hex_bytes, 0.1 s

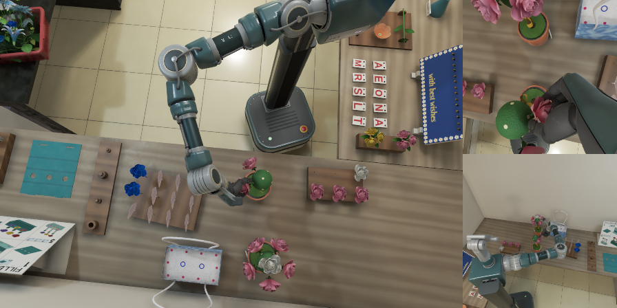R 49 983 120, 66 60 45, -15 70 -70, 10, tips 15 28 124, 15 62 126, 7 44 66, -10 42 60, -22 40 54. Base. Camera 1238, 0 97 22, 100 0 0

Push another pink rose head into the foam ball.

7DA7F08077AE89B896FEC800800800800800800800800800800800800800800800800800800
